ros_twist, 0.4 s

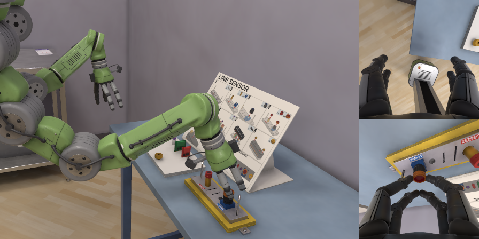R 653 -319 84, 45 -9 -89, 20 98 0, 24, tips 19 -19 146, 18 21 146, -18 6 146, -18 -6 146. L 406 337 107, 19 -10 -98, 28 -95 15, 126, tips 18 74 147, 18 -74 147, -18 -74 147, -18 74 147. Base. Camera 231 -1022 598, 31 87 -38, 95 -31 6

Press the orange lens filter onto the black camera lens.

right_twist: {linear: {x: 0.000, y: 0.000, z: 0.000}, angular: {x: 0.00, y: 0.00, z: 0.00}}
right_gripper: {position: 0.043}
right_thumb: {thumb_x: 0.000, thumb_y: -0.030, thumb_z: 0.002}
right_index: {index_x: 0.001, index_y: 0.035, index_z: 0.002}
right_middle: {middle_x: 0.000, middle_y: 0.053, middle_z: 0.003}
right_ring: {ring_x: 0.000, ring_y: -0.053, ring_z: 0.003}
left_twist: {linear: {x: 0.000, y: 0.000, z: 0.000}, angular: {x: 0.00, y: 0.00, z: 0.00}}
left_gripper: {position: 0.126}
left_thumb: {thumb_x: 0.000, thumb_y: 0.000, thumb_z: 0.000}
left_index: {index_x: 0.000, index_y: 0.000, index_z: 0.000}
left_middle: {middle_x: 0.000, middle_y: 0.000, middle_z: 0.000}
left_ring: {ring_x: 0.000, ring_y: 0.000, ring_z: 0.000}
cmd_vel: {linear: {x: 0.000, y: 0.000}, angular: {z: 0.000}}
